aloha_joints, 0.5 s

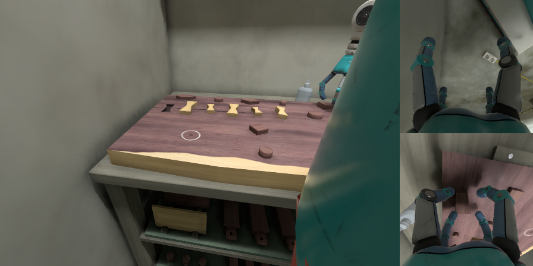R joints -51 64 51 90 81 -89 -116, 96 -734 873, 1 1 -100, 13 99 1, 58, tips 0 -36 123, 33 0 122, 0 35 123, -35 0 123. L joints -11 32 -55 57 -162 24 -49, 44 375 378, 0 0 -100, 0 -100 0, 126, tips 0 73 123, 73 0 123, 0 -73 123, -73 0 123. Torso joints 422. Base. Head -52 30. Camera 132 -71 1039, 53 -68 -50, -79 -61 0
[-0.197, 0.560, -0.959, 0.987, -2.829, 0.412, -0.860, 1.00, 0.000, 0.073, 0.123, 0.073, 0.000, 0.123, 0.000, -0.073, 0.123, -0.073, 0.000, 0.123, -0.895, 1.121, 0.885, 1.568, 1.408, -1.560, -2.025, 0.46, 0.000, -0.036, 0.123, 0.033, 0.000, 0.122, 0.000, 0.035, 0.123, -0.035, 0.000, 0.123, 0.422, 0.000, 0.000, 0.000, -0.909, 0.527]

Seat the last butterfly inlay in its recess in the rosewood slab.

[-0.196, 0.557, -0.961, 0.981, -2.827, 0.409, -0.861, 1.00, 0.000, 0.073, 0.123, 0.073, 0.000, 0.123, 0.000, -0.073, 0.123, -0.073, 0.000, 0.123, -0.910, 0.992, 0.996, 1.645, 1.338, -1.652, -1.727, 0.52, 0.000, -0.039, 0.123, 0.039, 0.000, 0.123, 0.000, 0.039, 0.124, -0.039, 0.000, 0.124, 0.423, 0.000, 0.000, 0.000, -0.908, 0.527]
